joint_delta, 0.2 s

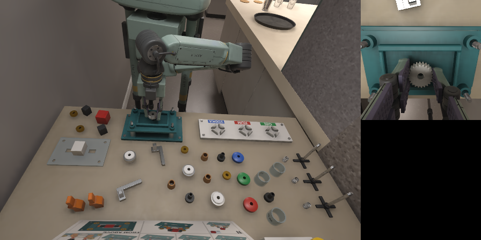R joints -90 105 54 136 53 102 113, 476 74 96, 0 0 -100, 21 -98 0, 30. Torso joints 577. Base. Camera 929 219 571, -68 -6 -73, -19 98 9

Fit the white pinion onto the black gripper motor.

R498491511512514493497495 B500500500
